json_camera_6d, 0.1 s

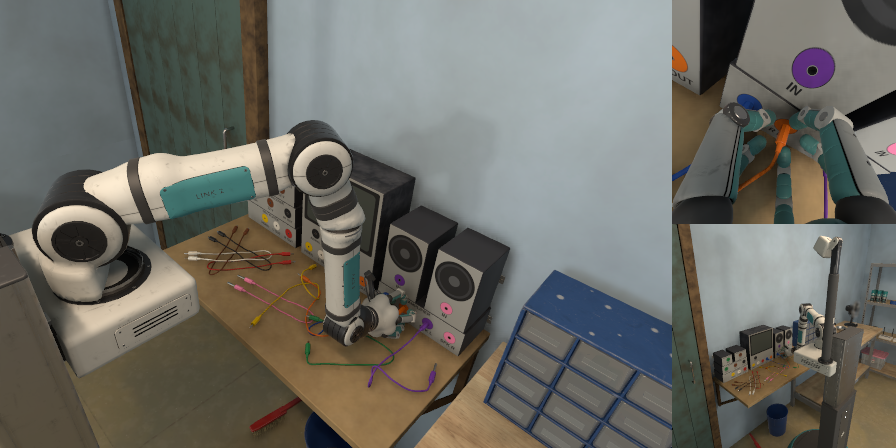R 165 226 1141, 59 3 80, 58 68 -45, 42, tips 0 -30 147, 23 -8 145, 17 23 147, -16 23 147, -31 -9 148. Base. Camera 853, 7 -83 -55
{"arm": {"position": [0.165, 0.226, 1.141], "rotation": [0.559, -0.732, -0.389, 0.577, 0.680, -0.451], "gripper": 0.042, "thumb": [0.000, -0.030, 0.147], "index": [0.023, -0.008, 0.145], "middle": [0.017, 0.023, 0.147], "ring": [-0.016, 0.023, 0.147], "little": [-0.031, -0.009, 0.148]}, "base": [0.000, 0.000, 0.000]}

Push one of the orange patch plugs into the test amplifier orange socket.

{"arm": {"position": [0.163, 0.220, 1.134], "rotation": [0.558, -0.733, -0.389, 0.578, 0.680, -0.451], "gripper": 0.040, "thumb": [0.000, -0.028, 0.147], "index": [0.034, -0.012, 0.148], "middle": [0.016, 0.023, 0.146], "ring": [-0.016, 0.022, 0.147], "little": [-0.027, -0.009, 0.147]}, "base": [0.000, 0.000, 0.000]}
